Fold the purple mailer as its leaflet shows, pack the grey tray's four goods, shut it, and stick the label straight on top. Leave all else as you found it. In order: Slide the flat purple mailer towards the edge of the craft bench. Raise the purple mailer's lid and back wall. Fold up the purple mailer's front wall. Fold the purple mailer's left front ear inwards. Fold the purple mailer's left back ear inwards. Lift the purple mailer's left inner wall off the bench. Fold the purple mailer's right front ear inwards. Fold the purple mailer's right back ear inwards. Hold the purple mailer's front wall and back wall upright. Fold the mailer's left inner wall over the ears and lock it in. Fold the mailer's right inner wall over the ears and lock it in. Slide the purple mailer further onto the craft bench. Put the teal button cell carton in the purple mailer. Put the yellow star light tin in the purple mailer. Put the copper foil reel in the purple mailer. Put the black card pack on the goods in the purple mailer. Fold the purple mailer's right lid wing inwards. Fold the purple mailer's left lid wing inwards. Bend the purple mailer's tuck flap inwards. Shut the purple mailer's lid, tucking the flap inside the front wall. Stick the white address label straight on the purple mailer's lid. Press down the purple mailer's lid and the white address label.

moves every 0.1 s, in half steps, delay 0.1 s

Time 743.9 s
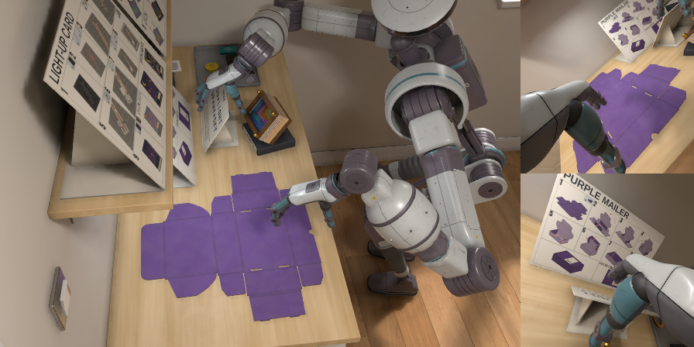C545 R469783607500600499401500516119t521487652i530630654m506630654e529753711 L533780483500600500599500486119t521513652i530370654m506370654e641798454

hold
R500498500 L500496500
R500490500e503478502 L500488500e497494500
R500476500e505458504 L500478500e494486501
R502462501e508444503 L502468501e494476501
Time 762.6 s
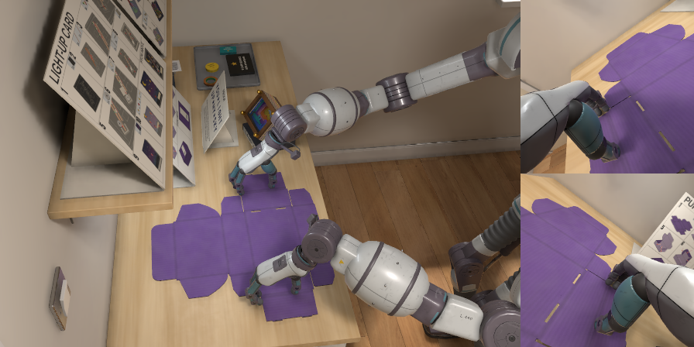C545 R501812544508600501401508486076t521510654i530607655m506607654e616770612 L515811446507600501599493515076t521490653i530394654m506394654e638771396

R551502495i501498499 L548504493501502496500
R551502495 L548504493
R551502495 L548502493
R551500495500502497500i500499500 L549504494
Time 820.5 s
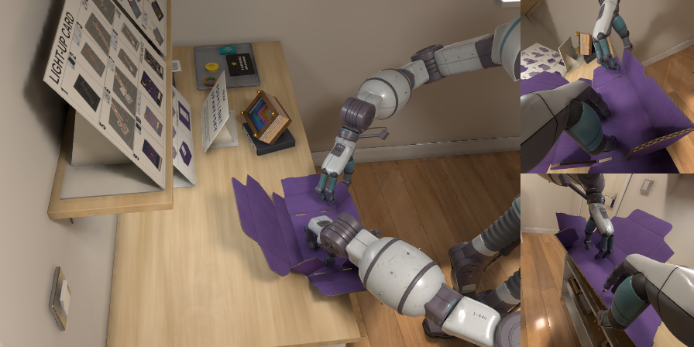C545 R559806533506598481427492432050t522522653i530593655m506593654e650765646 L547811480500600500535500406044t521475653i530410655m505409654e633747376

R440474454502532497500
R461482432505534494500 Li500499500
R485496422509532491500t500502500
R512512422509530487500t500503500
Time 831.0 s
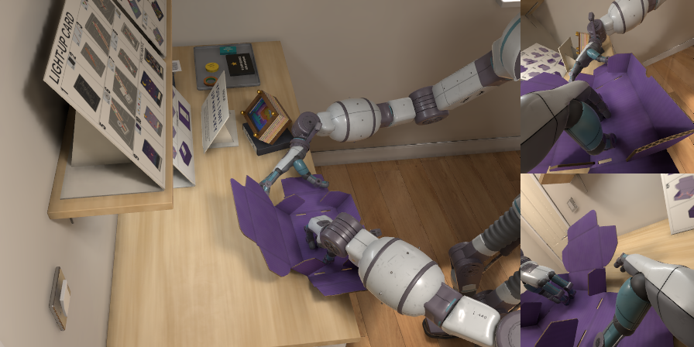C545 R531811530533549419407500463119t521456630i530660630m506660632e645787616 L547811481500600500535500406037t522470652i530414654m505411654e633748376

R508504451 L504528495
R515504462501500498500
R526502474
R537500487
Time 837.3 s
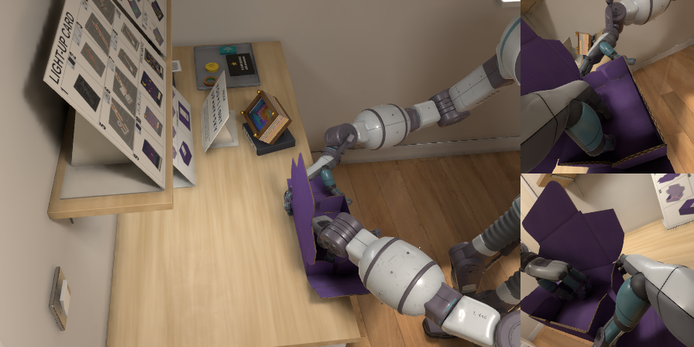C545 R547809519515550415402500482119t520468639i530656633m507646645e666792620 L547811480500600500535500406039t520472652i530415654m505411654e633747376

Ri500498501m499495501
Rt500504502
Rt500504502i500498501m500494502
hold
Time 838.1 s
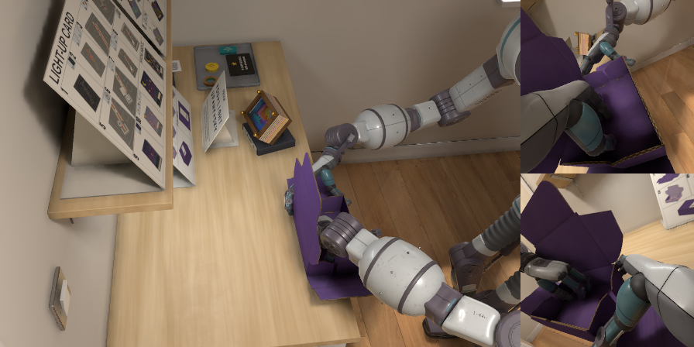C545 R547809519515550415401500483119t520471642i530652636m507645646e667792620 L547811480500600500535500406039t520472652i530415654m505411654e633747376

Rt499506503i500495503m499491503
Rt499508503i500495503m500490503
Rt500509504i500495503m500489504
Rt500509504i500496503m500488504
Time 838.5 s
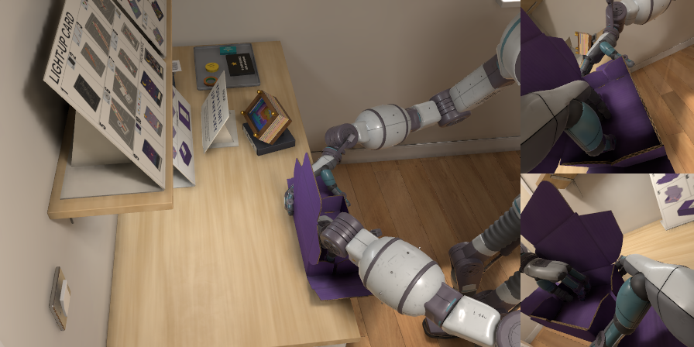C545 R547809519514550415401500483119t519474644i530647639m507644647e667792620 L547811480500600500535500406039t520472652i530415654m505411654e633747376

Rt500509504i500496503m499487504
Rt499511504i500495503m499486504
Rt499513504i500494503m499485504 L501522496
Rt499514504i500493503m499484504 L504502495502498501500
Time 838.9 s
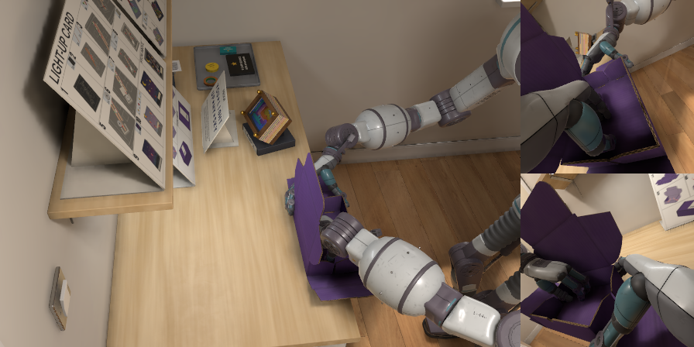C545 R547809519514550415401499484119t520477646i530644642m507643648e667792620 L547811480500600500535500406039t520472652i530415654m505411654e633747376

Rt499515504i500492504 L508476496504500501500
Rt499516505i500492504m499484504 L510438497508500503500
Rt499518505i500492504m499484504 L507406498511500505500t500501500
Rt499520506i500492504 L498398499512494507500
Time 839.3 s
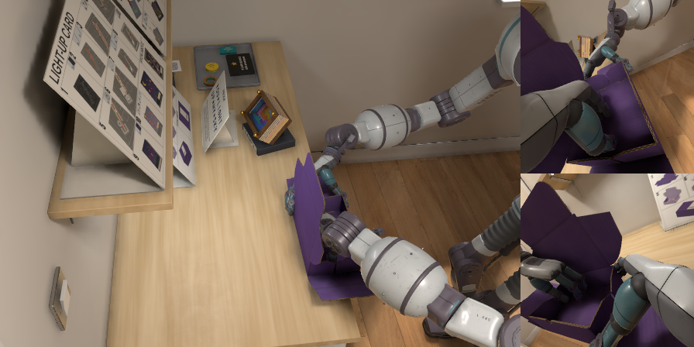C545 R546809519513550414401499484119t520476645i530642643m507641649e667792620 L548805480499600503535503406043t521473653i530411655m505410654e635746374

L493422500514490505500e508476479
Rt499521506i500490504m499484503 L494464501
hold
L499506502
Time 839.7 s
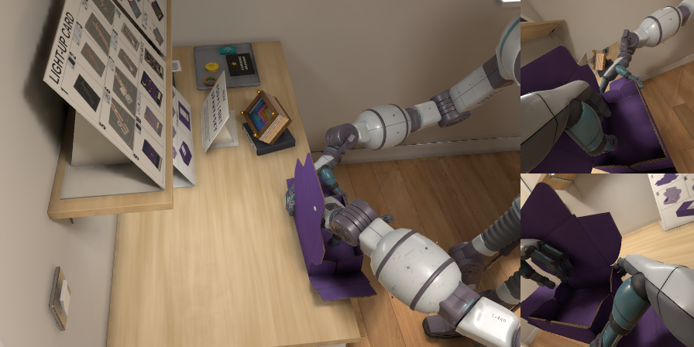C545 R547809519513550414401499484119t519476645i530642644m507640650e667792620 L548789480495599510538511408043t521474653i530410655m505410654e637741369

hold
R500500500500500500500 L500500500
hold
hold
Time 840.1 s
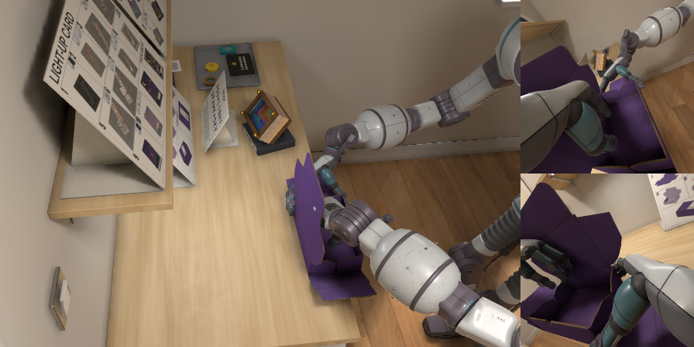C545 R547809519513550414401499484119t519476645i530641644m507640650e668792620 L547790480495599510538511408043t521474653i530410655m505410654e637741369

Ri501489504
hold
R500502500 L500498500
L498488503502498501500
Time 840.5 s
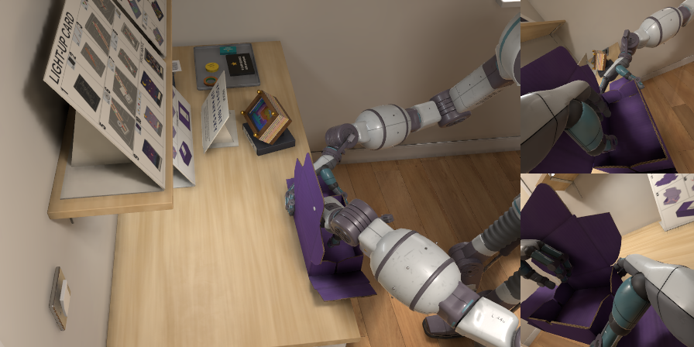C545 R546809519513550414401499484119t519476645i530641644m507640650e667792620 L547789480495599510538511408043t521474653i530410655m505410654e637741369

L491468506505494504500
L478442506512486507500m500499501
L463430503519480509500
L451440499519480509500
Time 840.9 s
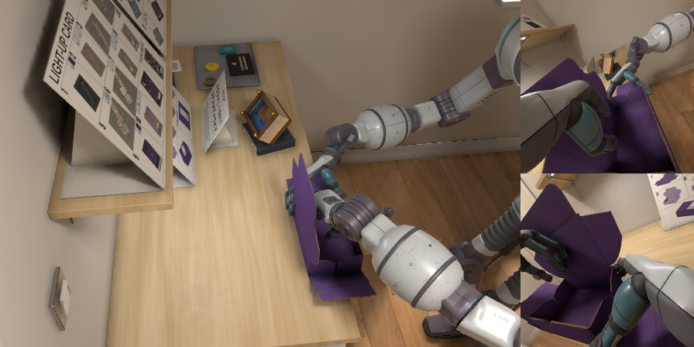C545 R546809519513550414401499484119t519476645i530641644m507640650e667792620 L544780481491598516544518412043t521474653i530410655m506410654e637740369

L441462496514482508500
L436480496511486505500
Ri502488504m499485502 L439490495508488506500m500499500e485502514
L449496495506490505500e487500511
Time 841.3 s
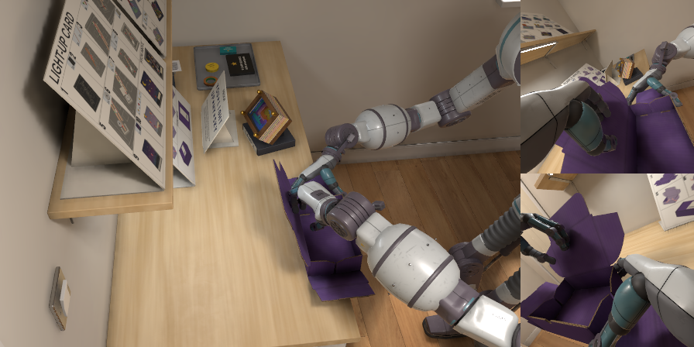C545 R546808519513550414401500485119t521476645i530641644m507640650e667792620 L532773481485596524552528419043t521474653i530410655m506411655e636741370

Rt496521505 L464498496505492504500
L481500499
Lm500498500
Rt495520506i502487505
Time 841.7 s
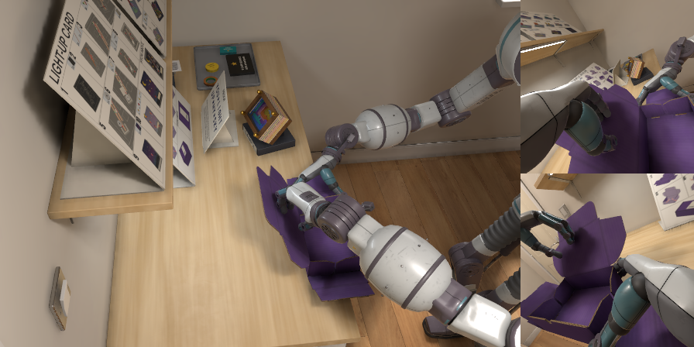C545 R546809519513550414401500485119t521476645i530641644m507640650e667792620 L526772481483595526555531423043t521474653i530410655m506411654e633741372

Lm499497501
L512500501m499497501
L536498504
L567496507499500502500
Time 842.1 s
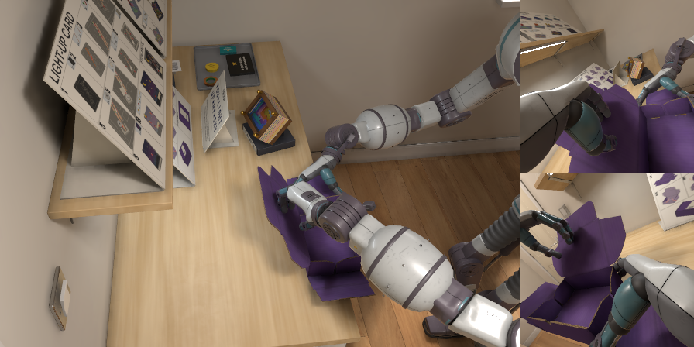C545 R546809519513549414401500485119t520475645i531640644m507639650e668792620 L527772481482595526555531423044t521474653i530410655m506410654e634741371

L592498506498500503500
L605504492494498505500
L602520465486496512500m500501500
Rt498521505m498487502 L592536441481496519500
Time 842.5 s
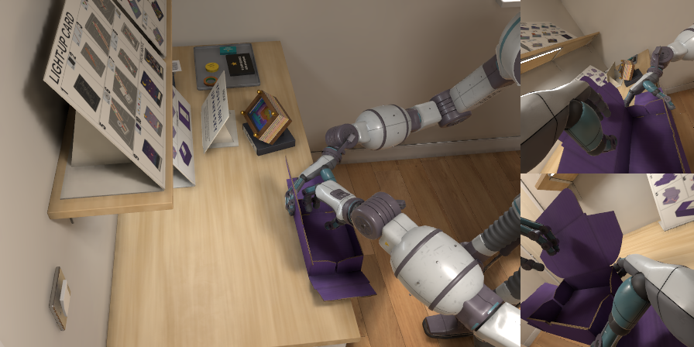C545 R547809519513549414401499485119t518475645i531640644m507640650e668792620 L546772480478595522555530422044t521474653i530410655m505408655e644740364

L588544430480496520500
L588544430480496520500m500501500
L588544433480496520500
Ri501486505 L587546432479496522500
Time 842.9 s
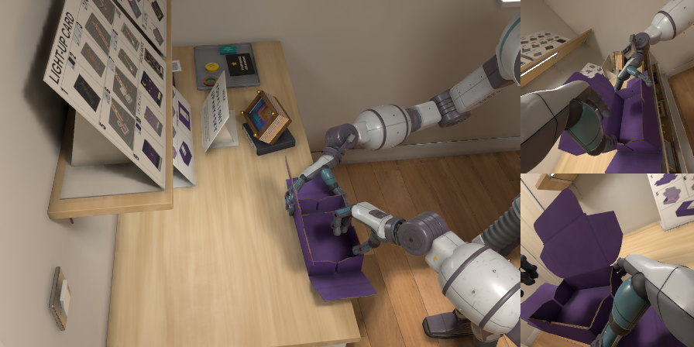C545 R547809519513549414401499484119t518476645i531641644m507640650e668792620 L563780465463593508553528420044t521474653i530410655m505409655e666738353

L585548431477494521500
L582548429479494519500
L576548427480494520500e594448470
Rt499519506 L567550422480496520500e579436473
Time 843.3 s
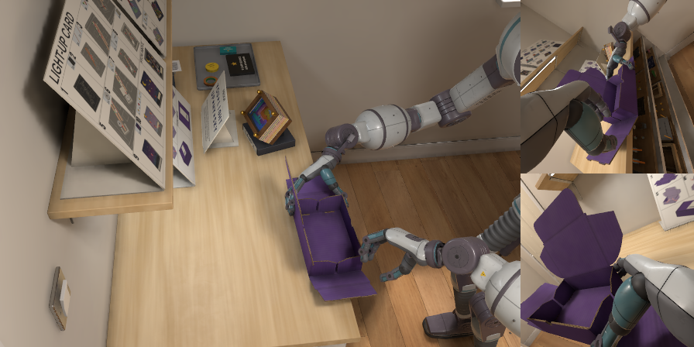C545 R547809519513549414401499484119t518476645i531641644m507640650e668792620 L580789450450586493553524419044t521474653i530410655m505410655e688732345

L552550419481496519500
L538552414483496517500
L524556409484496515500
L511556404484496515500
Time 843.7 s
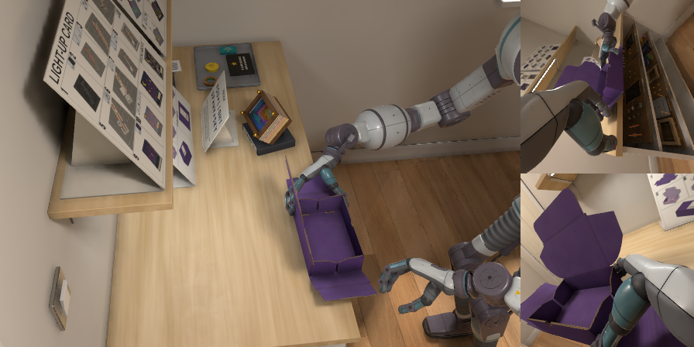C545 R547809519513549414401499484119t518475645i531640645m507640650e668792620 L589799433439577481552521417044t521474653i530410655m505410655e704720340

Rt500520505m497487502 L493552408485496514500
L479546423486498512500
L459528455
L448510487
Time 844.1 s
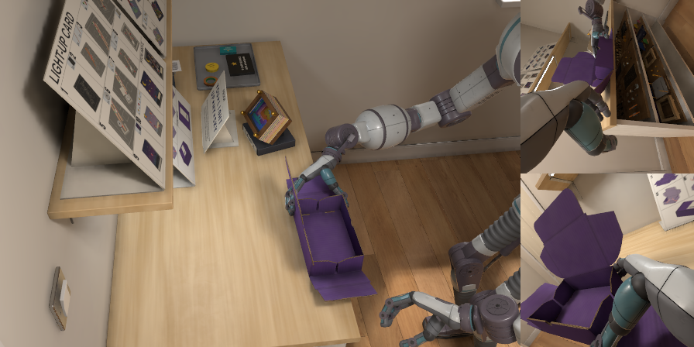C545 R547809519513549414401499484119t518476645i531640644m507640650e668792620 L587809415433569473552518416044t521474653i530410655m505410655e710717340

L443498503
L454498506
L472500504
Rt501519505i501485504
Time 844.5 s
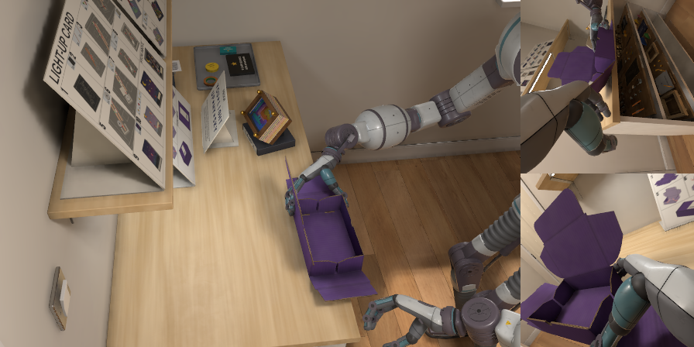C545 R546809519513549414401499484119t518476645i531640644m507640650e668792620 L577809415433569473552518416044t521474653i530410655m505410655e706724342

L500500500
hold
hold
hold
hold
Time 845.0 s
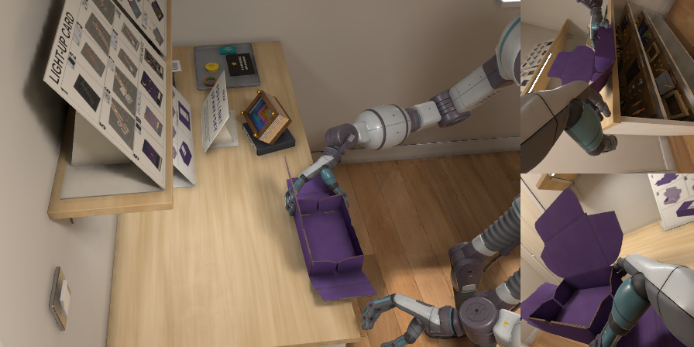C545 R547809519513549414401499484119t520476645i531640644m507640650e667792620 L576809415432569473552518416044t521474653i530410655m505410655e705725342

L503500500
hold
hold
hold
L492492521
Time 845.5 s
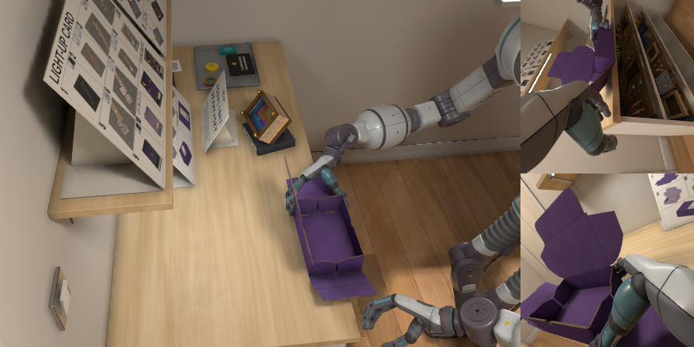C545 R547809519513550414401499484119t520476645i531640644m507640650e667792620 L577809415433569473552518417044t521474653i530410655m505410655e705725342

L487486542500502497500
Rt498519505i501486505m498487502 L482482556501504496500
L482480556500506493500
L482480556500506493500
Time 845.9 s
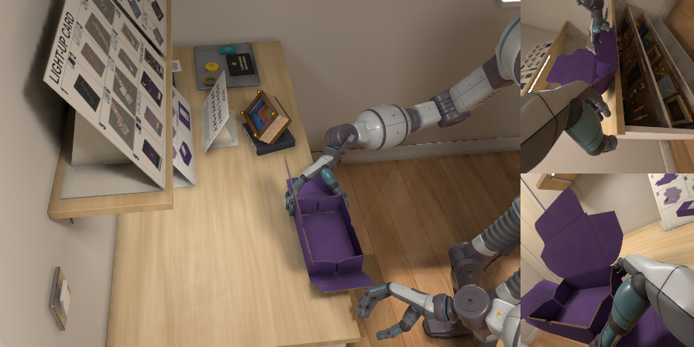C545 R547809519513550414401499484119t520476645i531640644m507640650e667792620 L574807424433570474551517416044t521474653i530410655m505410655e701728343

L480476555500506493500
L482468549503506492500
L481456540503508492500
L480450535503510490500m501500499
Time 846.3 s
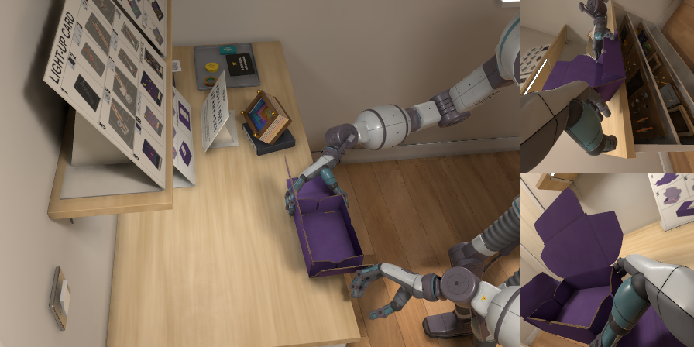C545 R547809519513549414401499484119t519476645i531640644m507640650e667792620 L570801434436574477548515414044t521474653i530410655m505410655e692730344

L480450535503512490500
L479456539503512490500
L480464545503510490500
L478468551503510490500e441496509
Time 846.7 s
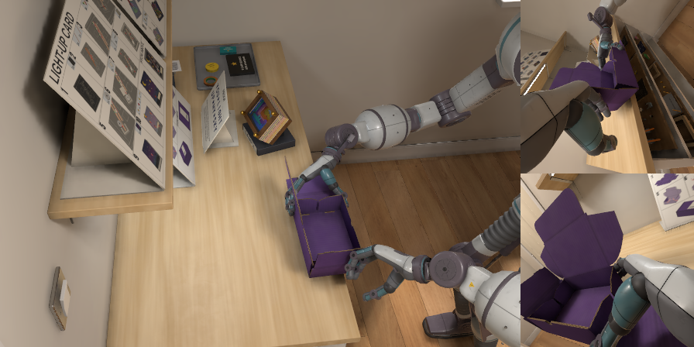C545 R547809519513549414401499484119t519476645i531640644m507640650e667792620 L566792442440578483542513410043t521474653i530410655m506410654e683726344

L477470552501510491500m499499501e439498512
L476476554501510491500
L476482554501512488500
L473490557499512487500
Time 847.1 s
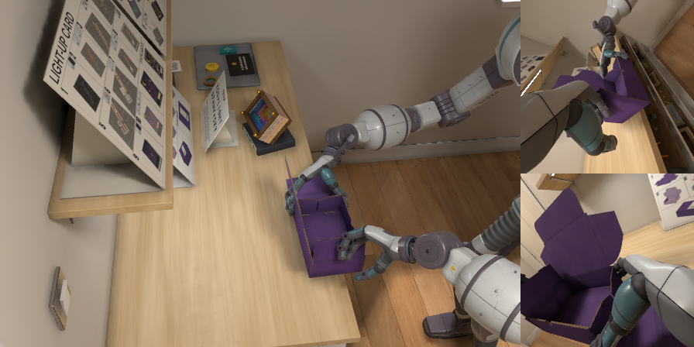C545 R547809519513549414401499484119t519476645i531640644m507640650e667792620 L562787453444582488536511407044t521474653i530411655m506409655e672726346

L470494555498514486500i500499500
L470508555495516484500
L471520550492518484500i501496500
L475538544489518485500
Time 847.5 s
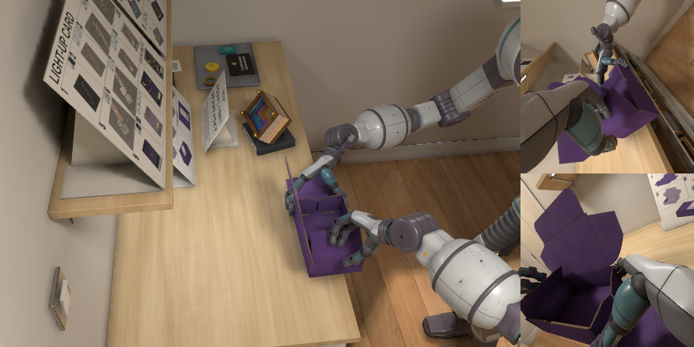C545 R547809519513550414401499484119t518476645i530640644m507640650e667792620 L557787464451587491527505404042t521474653i529414654m505409655e657727352

L480550530486514485500i501493501
L485552514485508489500i500493501
L492550501489504492500i500493502
L496534495492502494500e486502509
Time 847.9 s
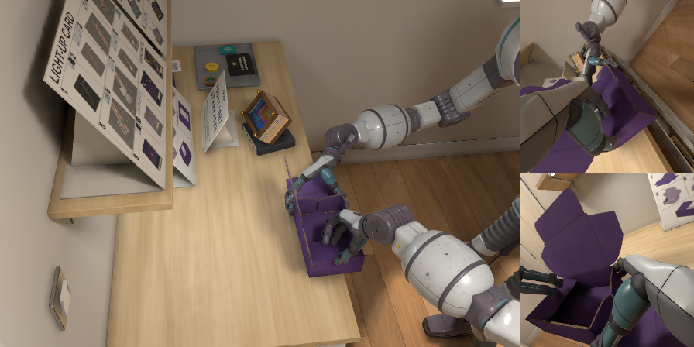C545 R547809519513549414401499484119t518476645i530641644m507640650e668792620 L553795470458590487518495402044t521474653i530409654m505409655e644730359

Rt500518505
hold
Li501502500
Li501503499
L498504496t500499500i500505499m500502500
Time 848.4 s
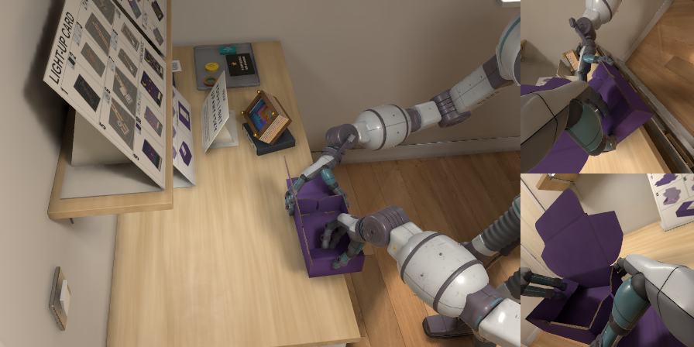C545 R547809519513549414401499484119t519476645i530641644m507640650e668792620 L553798470460590486517492402046t521474653i530405656m505409655e642730360

L495514494494498501500t500496500i500508499m500506500
L490522490489496502500i500506500
L487530488486494502500i500501500m500506500
L485530487486494502500t500497501m500506500
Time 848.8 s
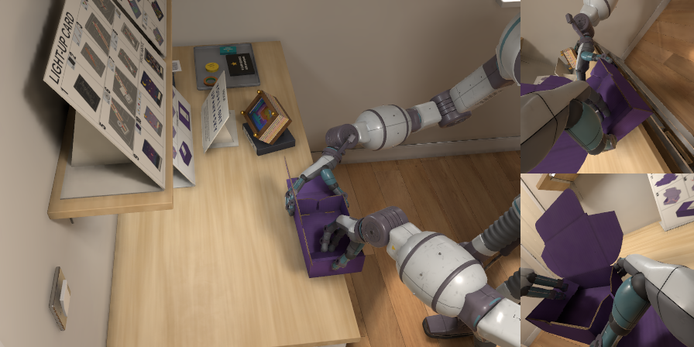C545 R547809519513549414401499484119t519476645i531641644m507640650e668792620 L552800469459590483518489402039t521471653i530410655m506414655e641731361

L487530488486494502500m500506500
L487526491489494502500t500497500m500500499
L491516491t500495500
L495506496497498500500t500494500m500498500
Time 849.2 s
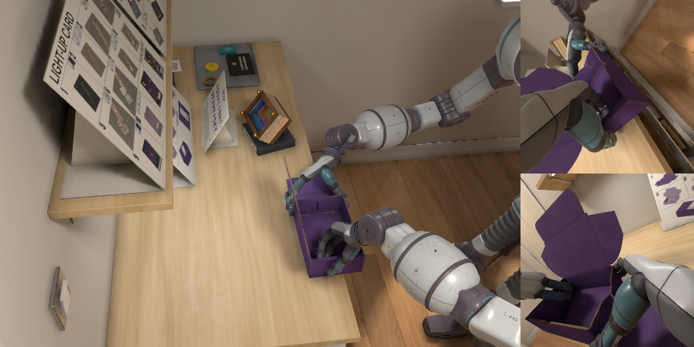C545 R547809519513549414401499484119t519476645i531641644m507640650e668792620 L549806466459587473522481404035t522468654i530408655m505418655e639734364

L498502499
L500502500t500495499m501500500
Lt500495500
hold
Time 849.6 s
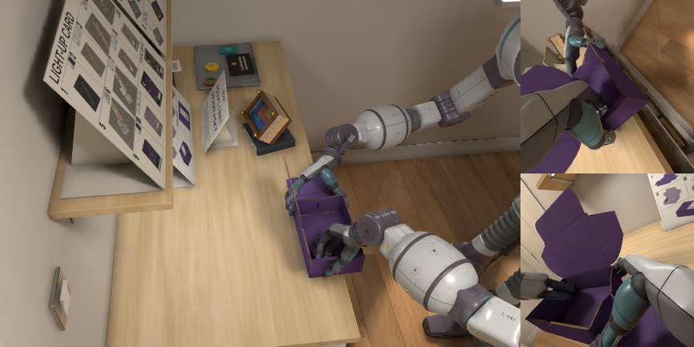C545 R547809519513549414401499484119t519476645i531641644m507640650e668792620 L549806466459587472523480405031t522463654i530408655m505415655e639734364

Lm500501500
Lt499496500
Lt500495498i500505499m500502499
Lt500493498i500506499m500503499
Lt501492498i500507499m500504499
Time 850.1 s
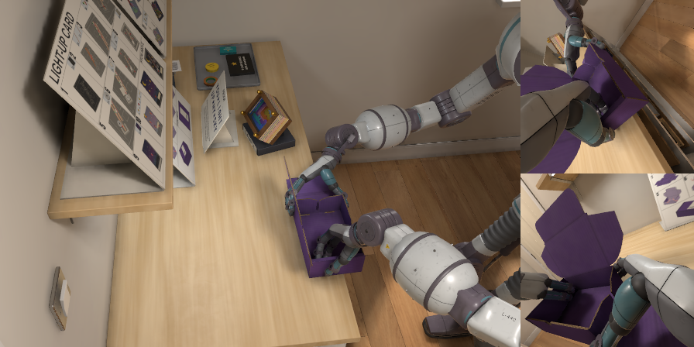C545 R547809519513549414401499484119t519476645i531641644m507640650e668792620 L549806465459587472523480405026t521458654i530409655m506414655e639734364

Lt501492498m500504499
L500498500506504502500t501492497i500505499m500504499
L500498497513508502500t501491497i500505499
L502500494518508503500t501490497i500505499m500503499
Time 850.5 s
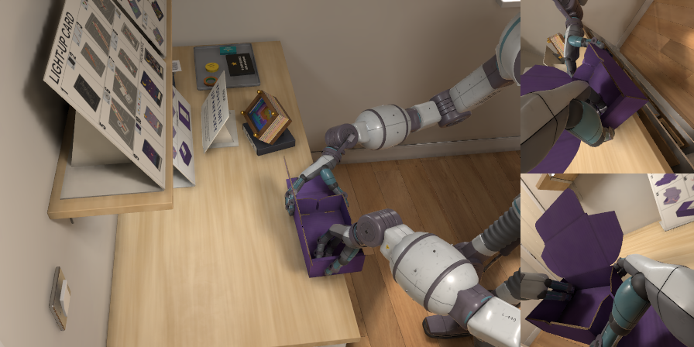C545 R546809519513549414401499484119t519476645i531641644m507640650e668792620 L549806465459587473523481404021t522456653i530413654m506416654e639734364

L500500493520508503500t501490497i500505499m500503499
L501500496520510503500t501490497i499505499m500504499
L501500496518510503500t501489497i499505499
L502502497518510503500t501489497i500506499
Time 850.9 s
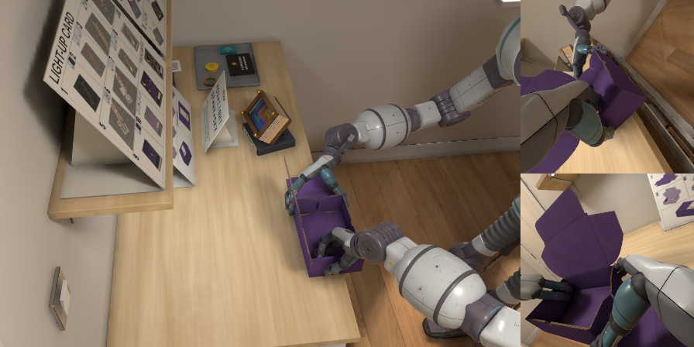C545 R546809519513549414401499484119t519476645i530641644m506640650e668792620 L549806465456589488517495402017t522454652i530415654m506418654e645732360

L501502496518510503500t501488496m500504499
L500502497513506502500t501487496i500506499m500504499
Lt501487496i500506499m500505499
Lt501487496i500506499
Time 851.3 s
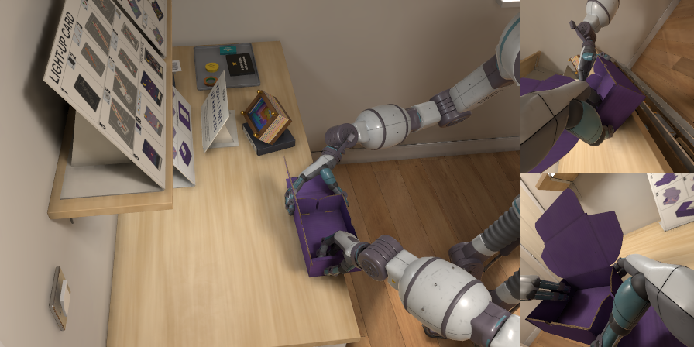C545 R546809519513549414401499484119t518476645i530641644m506640650e668792620 L549807464454589500511506401012t522451652i530418654m506420653e648731357

Lt501486495i500506498m500505498
Lt502484494i500506498m500505498
Lt502484494i500506498m501505498
Rt501517505i500485505 Lt502483494
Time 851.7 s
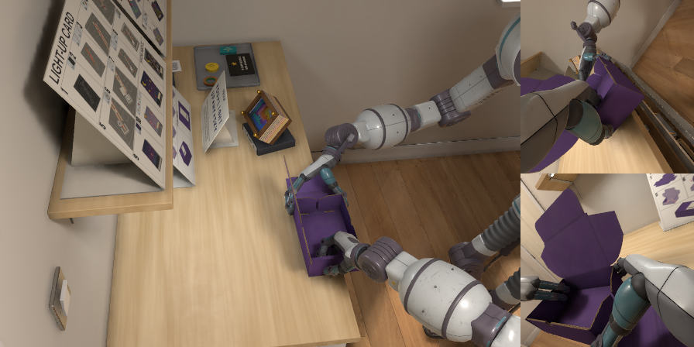C545 R546809520513549414401499485119t518476645i530641644m506640650e668792620 L549807464454589501511506401007t522449651i530422653m506422653e648731357

Li500505499m500505499
Lt502483493i499506498m500505498
Lt502482493i499507498m500506498
Lt503480492i500508498m500507497
Lt503479492i500508498
Lt503478491
Li500509497m501507497
Lt503477490m501508497
Lt503476490i500510497
Lt503475489
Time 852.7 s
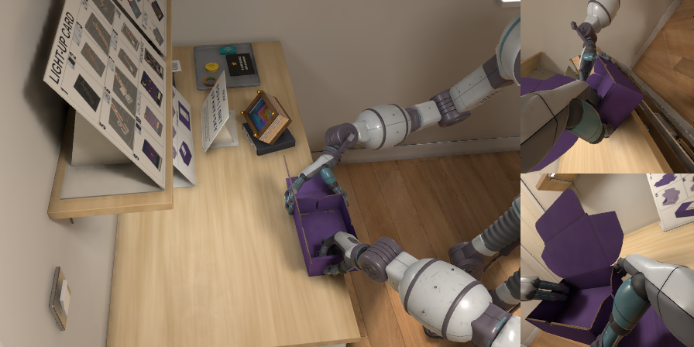C545 R546809520513549414401499484119t518476645i529641644m506640650e668792620 L549807464454589501511506401003t522448651i529424653m506424653e648731357

Lt504474488i499511496
Li499512496m500509496
Lt504473487
Le502512504
Lt504472487i500513496m501510496e510530507
Le517542510
Le518546513
Le519548514
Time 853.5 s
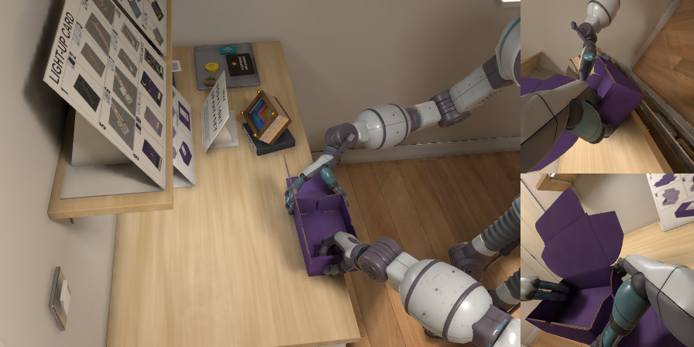C545 R546809520513550414401499485119t518476645i529641644m506640650e668792620 L549807464454589501510506401003t521448651i529424653m506424653e650735358

L500500507500500500500e520550517
Le519550519
Le520548520
Le519550521
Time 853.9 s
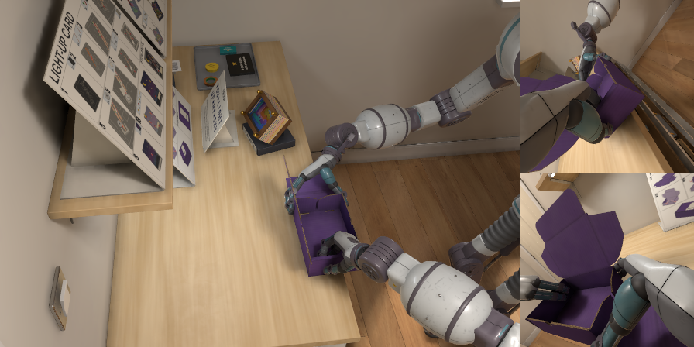C545 R546808520513549414401499485119t518475645i529641644m506640650e668792620 L549807464454589501510506401003t522448652i529424653m507424653e655744360

Le520550524
Le518548523
L501500506
hold
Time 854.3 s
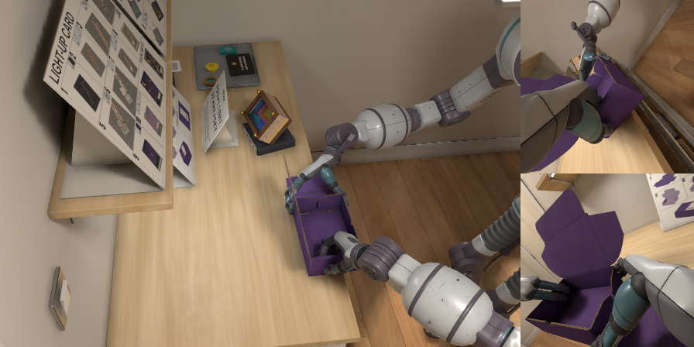C545 R546808520513549414401499485119t518475645i529641644m506640650e668792620 L549807464454589501510506401003t522448652i529424653m507424653e659754364

hold
L498498503502504514500
L494498501504508528500t503478491i500509497m500507497
L493496500504508535500t502484494i500504498m500506497
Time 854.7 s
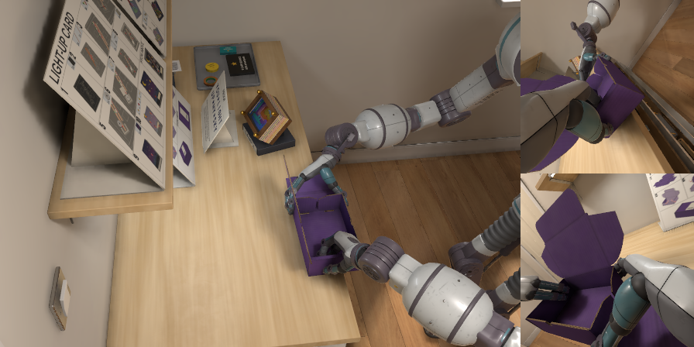C545 R546809520513549414401499485119t518475645i529641644m506640650e668792620 L548807464451587501509507401003t522448652i529424653m507424653e660755364

L492494501506508536500t502488495i500502499m500505497
L490496500507510538500t501490497i500500499m500504498
L488498499507510538500t500492497i500499500m500503498
Rt498517505i503484506 L487498498506510539500t499493498i500499501
